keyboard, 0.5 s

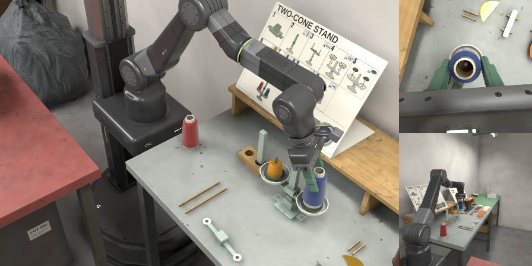R 291 910 848, 36 92 -19, -46 0 -89, 48. Base. Camera 1888, 0 66 75, 100 1 0

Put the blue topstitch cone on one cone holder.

> f6 z31
